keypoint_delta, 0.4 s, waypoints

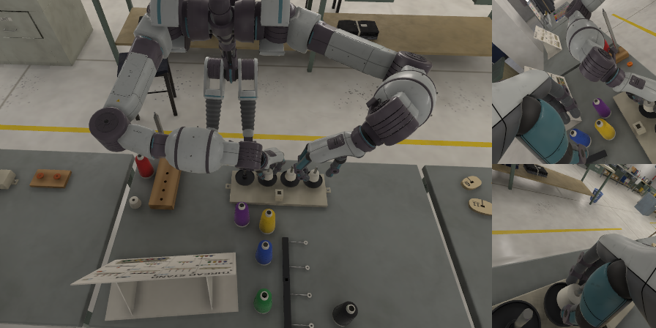R 90 1005 681, 0 100 1, 79 -1 61, 31, tips 22 30 153, 33 82 154, 9 82 154. L 203 724 490, 0 100 -1, 100 0 3, 46, tips 21 -25 153, 34 -91 155, 9 -92 154. Base. Camera 1850, 0 81 58, 100 0 0

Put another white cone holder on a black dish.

R500500500503501503496501497t500499500i500500499m500500500 L500500500t500500500m500500500 B500500500
